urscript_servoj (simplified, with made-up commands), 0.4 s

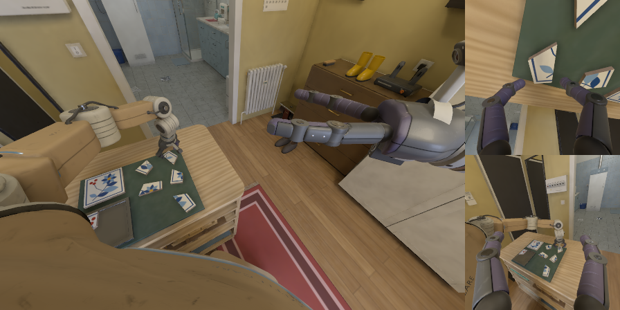R joints 66 32 -34 137 -49 -4 -155, 279 49 534, 10 99 -8, 97 -12 -20, 126, tips 0 -74 146, 0 74 147. L joints 66 43 -77 55 -74 -34 83, 441 545 60, 9 36 -93, -97 25 0, 59, tips 0 38 146, 0 -37 147. Torso joints 599. Base. Camera 73 59 648, 61 23 -76, 38 -92 2
right: servoj([1.1492, 0.5643, -0.5942, 2.3922, -0.8608, -0.0698, -2.6978])
right: rq_move(0)
right: set_thumb([0.000, -0.074, 0.146])
right: set_index([0.000, 0.074, 0.147])
left: servoj([1.1513, 0.7590, -1.3522, 0.9540, -1.2834, -0.5969, 1.4404])
left: rq_move(136)
left: set_thumb([0.000, 0.038, 0.146])
left: set_index([0.000, -0.037, 0.147])
set_torso([0.599])
set_base([0.000, 0.000, 0.0000])

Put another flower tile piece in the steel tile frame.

right: servoj([1.1481, 0.5652, -0.5933, 2.3924, -0.8600, -0.0694, -2.6990])
left: servoj([1.1051, 0.7139, -1.3731, 0.8661, -1.1858, -0.5891, 1.3809])
left: set_index([0.000, -0.038, 0.147])
